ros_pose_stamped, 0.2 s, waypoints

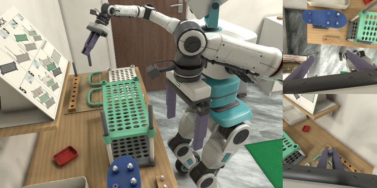R 566 -375 299, 66 26 -71, 38 -93 1, 15. L 439 400 345, 0 0 -100, 0 -100 0, 128. Base. Camera 709 802 786, -29 -78 -56, -92 39 -5
right_pose: {position: {x: 0.5660, y: -0.3746, z: 0.2986}, orientation: {x: -0.906, y: -0.180, z: -0.377, w: 0.070}}
right_gripper: {position: 0.0147}
left_pose: {position: {x: 0.4387, y: 0.3996, z: 0.3447}, orientation: {x: 1.000, y: 0.001, z: 0.000, w: 0.000}}
left_gripper: {position: 0.1280}
base: {forward: 0.0000, left: 0.0000, turn_left: 0.000}

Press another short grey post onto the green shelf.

right_pose: {position: {x: 0.5375, y: -0.3226, z: 0.3179}, orientation: {x: -0.886, y: -0.260, z: -0.368, w: 0.109}}
right_gripper: {position: 0.0000}
left_pose: {position: {x: 0.4388, y: 0.3996, z: 0.3447}, orientation: {x: 1.000, y: 0.001, z: 0.000, w: 0.000}}
